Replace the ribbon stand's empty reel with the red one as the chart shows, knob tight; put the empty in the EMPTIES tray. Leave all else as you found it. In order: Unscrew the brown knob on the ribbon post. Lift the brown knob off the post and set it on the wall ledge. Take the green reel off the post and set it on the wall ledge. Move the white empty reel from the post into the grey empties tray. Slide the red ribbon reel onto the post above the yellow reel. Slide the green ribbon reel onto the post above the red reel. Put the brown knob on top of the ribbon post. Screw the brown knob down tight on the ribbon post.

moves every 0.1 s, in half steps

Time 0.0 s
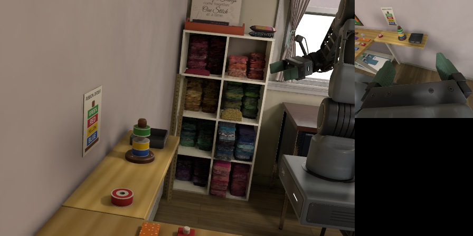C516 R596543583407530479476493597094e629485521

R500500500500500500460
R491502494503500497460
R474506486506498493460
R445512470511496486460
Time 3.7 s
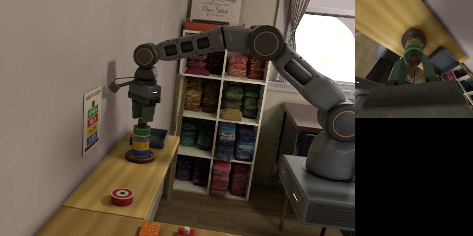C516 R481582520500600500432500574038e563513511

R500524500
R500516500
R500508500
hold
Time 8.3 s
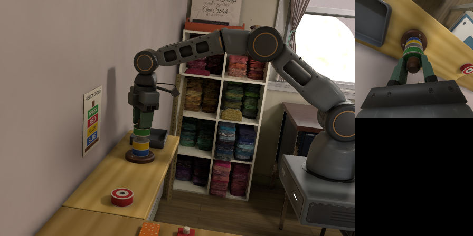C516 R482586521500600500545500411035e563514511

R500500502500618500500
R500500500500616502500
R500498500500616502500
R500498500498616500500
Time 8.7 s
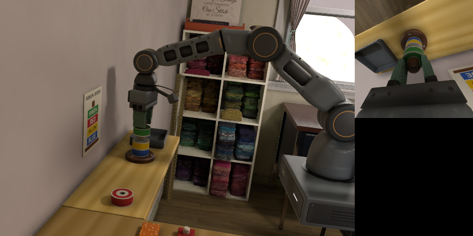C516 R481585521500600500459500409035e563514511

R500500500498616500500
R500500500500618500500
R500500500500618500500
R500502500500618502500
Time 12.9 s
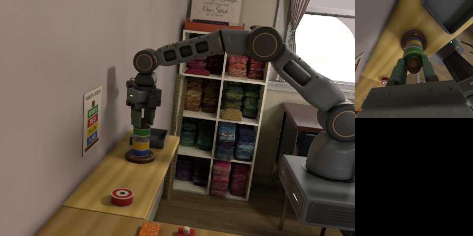C516 R481585521500600500579500561037e563514511

R500500500500608500500
R500500500500614500500
R500500500500618502500
R500500500500618502500
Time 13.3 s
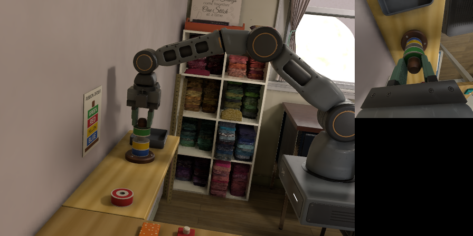C516 R481585521500600500598500479035e563514511

R500498500500616500500
R500498500500616500500
R500500500500616502500
R500500500500618502500
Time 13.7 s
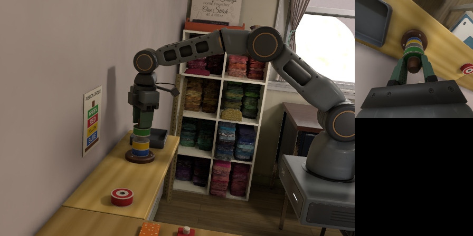C516 R481585521500600500545500411035e563514511

R500500500498618500500
R500500500498618500500
R500500500500616500500
R500500500500616500500
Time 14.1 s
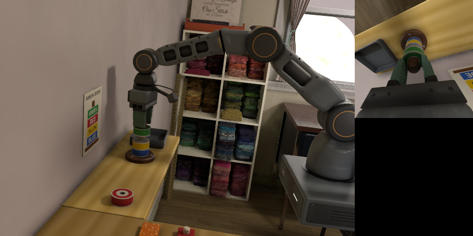C516 R481585521500600500459500409035e563515511

R500500500500618500500
R502500500500618502500
R502500500500618502500
R500500500500618500500
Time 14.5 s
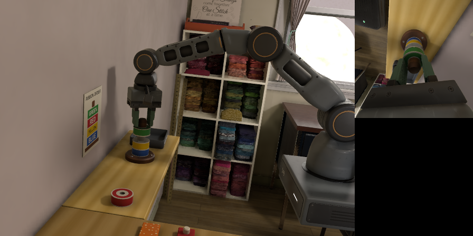C516 R482585521500600500403500475035e563514511

R498500500500616500500
R500500500500616502500
R500500500500612502500
R500500500500600500488
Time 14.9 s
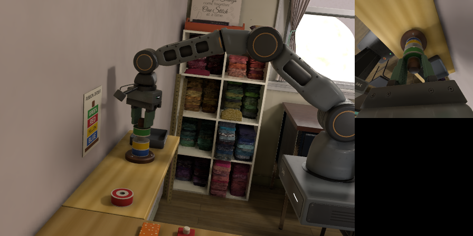C516 R481585521500600500418500557035e563514511

R500500500500564500500
R500500500500520500500
R500498500500460500500
R500500500500410500500
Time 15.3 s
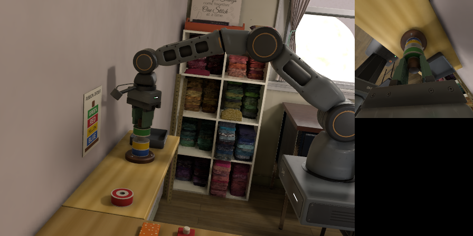C516 R481585521500600500416500554028e563514511

R500500500500388500500
R500498500500384500500
R500498500500382498500
R500498502500384498496
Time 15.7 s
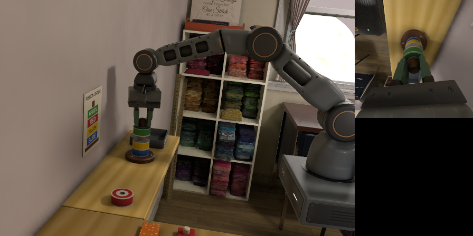C516 R482585521500600500405500469027e563514511

R500498502500382500500
R500498502500382500500
R500498500500382500500
R498498500500382500500
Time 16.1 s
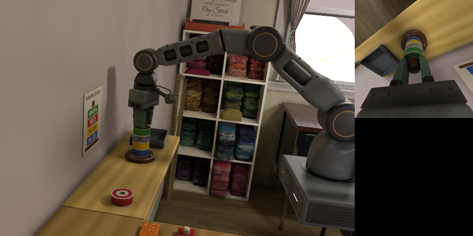C516 R482585521500600500464500407027e563514511

R498498500502382500500
R498496500502382500500
R498496500502382500500
R498496500502384500500
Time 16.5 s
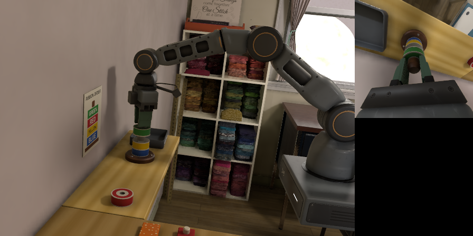C516 R482585521500600500541500409027e563514511

R498496500502384498500
R498496500502382498500
R498496500500382500500
R500496500500384500500
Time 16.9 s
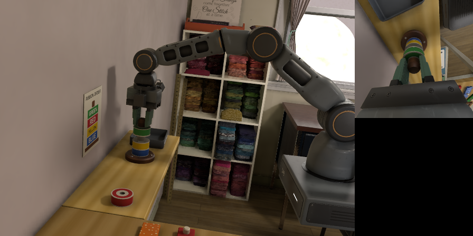C516 R482585521500600500599500485027e563514511

R500496500500384500500
R500494500500382500500
R500494500500382500500
R500494500500392500500
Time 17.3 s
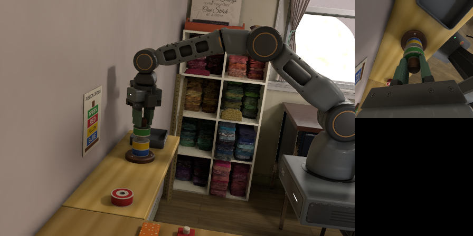C516 R481585521500600500580500560027e563514511

R500494500500434500500
hold
R500494500500496500500
hold
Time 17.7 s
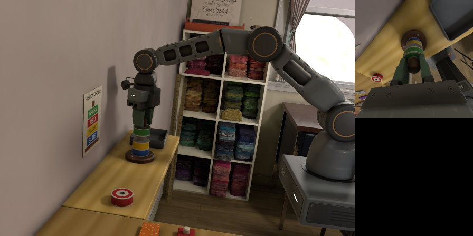C516 R481585521500600500559500580027e563514511

hold
R500500500
hold
hold
hold
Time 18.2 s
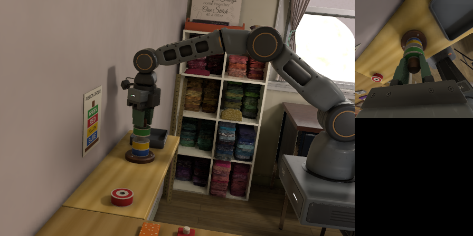C516 R481585521500600500559500580027e563514511

R500498500500504500510
R500496500500514500508
R500494500500550500500
R502496500500588500500
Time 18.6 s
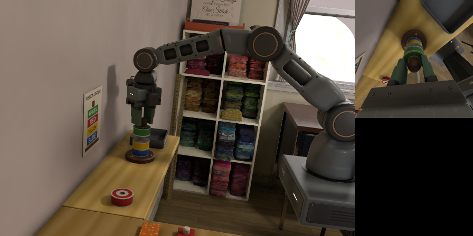C516 R481584521500600500579500561035e563514511

R502502500500608500500
R500502500500614500500
R500502500500618500500
R500502500500618500500
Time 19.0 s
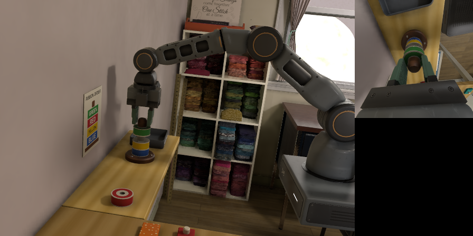C516 R481585521500600500598500479035e563514511

R500502500500618500500
R500500500500618502500
R500500500500616502500
R500500500498618502500
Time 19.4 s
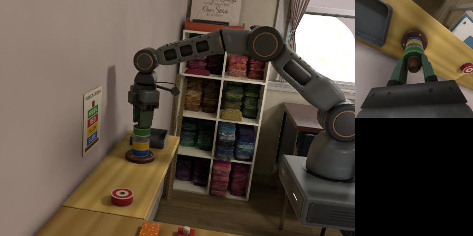C516 R481585521500600500554500416035e563514511

R500500500498616500500
R500500500500618500500
R500500500500618500500
R500500500500616500500
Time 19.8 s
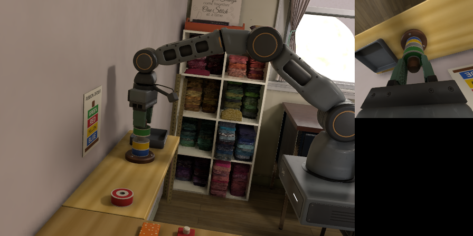C516 R481585521500600500459500409035e563514511

R502500500500618500500
R502502500500618502500
R500500500500618502500
R500500500500616500500
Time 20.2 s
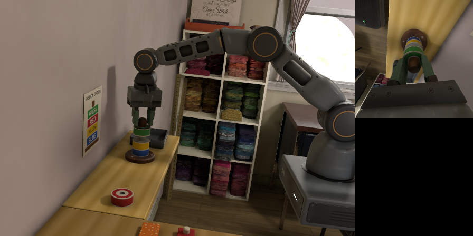C516 R482585521500600500403500475035e563514511

R500500500500616500500
R500500500500616502500
R500500500500612502500
R500500500500600502488
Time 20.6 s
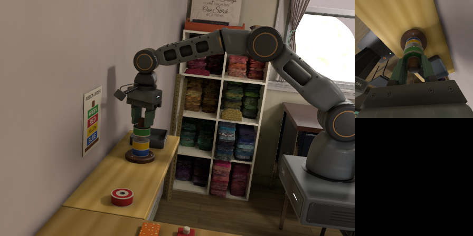C516 R482585521500600500418500557035e563514511

R500500500500566500500
R500500500500520500500
R500500500500460500500
R500500500500410500500
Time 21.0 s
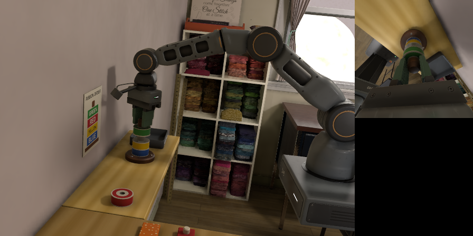C516 R482585521500600500416500554028e563514511

R500500500500386500500
R500500500500384498495
R500500500500384498500
R500498500500382498500
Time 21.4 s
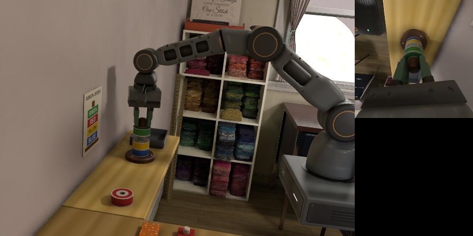C516 R481585521500600500402500480027e563514511

R500498500500382498500
R500498500500382498500
R500498500500382498500
R500498500502382500500
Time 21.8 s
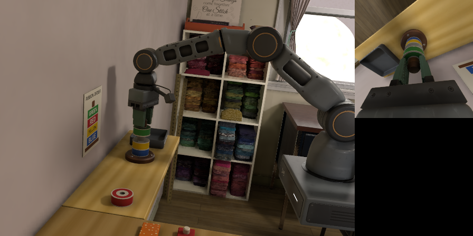C516 R481585521500600499465499406027e563514511

R500498500502382500500
R500498500502382498500
R500498500502382498500
R500496500502382498500
